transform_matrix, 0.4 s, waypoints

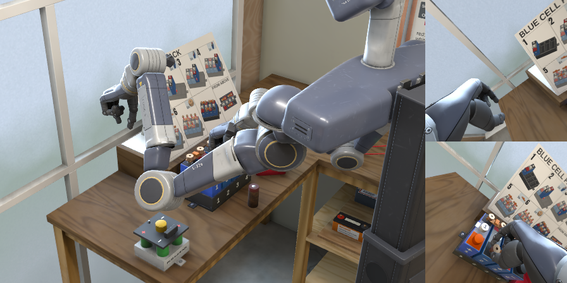R 472 65 145, 0 1 -100, 96 29 0, 3, tips 10 35 124, 22 60 126, 7 45 70, -10 42 62, -22 41 56. L 546 335 324, 0 0 -100, -97 -26 0, 14, tips 15 -26 125, 15 -67 125, 6 -44 74, -10 -40 66, -22 -39 59. Base. Camera -665 955 1085, 68 -51 -52, -60 -80 1
right matrix: -0.292 0.956 -0.004 0.472 0.956 0.292 0.007 0.065 0.008 -0.002 -1.000 0.145; gripper: 0.003; thumb: 0.010 0.035 0.124; index: 0.022 0.060 0.126; middle: 0.007 0.045 0.070; ring: -0.010 0.042 0.062; little: -0.022 0.041 0.056
left matrix: 0.260 -0.966 0.005 0.546 -0.966 -0.260 0.000 0.335 0.002 -0.005 -1.000 0.324; gripper: 0.014; thumb: 0.015 -0.026 0.125; index: 0.015 -0.067 0.125; middle: 0.006 -0.044 0.074; ring: -0.010 -0.040 0.066; little: -0.022 -0.039 0.059
base: 0.000 0.000 0.000

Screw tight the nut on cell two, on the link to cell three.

right matrix: -0.283 0.959 0.001 0.475 0.959 0.283 -0.001 0.060 -0.001 0.001 -1.000 0.145; gripper: 0.000; thumb: 0.017 0.045 0.121; index: 0.017 0.050 0.122; little: -0.021 0.041 0.056
left matrix: 0.260 -0.966 0.004 0.547 -0.966 -0.260 0.001 0.335 0.000 -0.005 -1.000 0.323; thumb: 0.016 -0.026 0.125; little: -0.021 -0.039 0.059
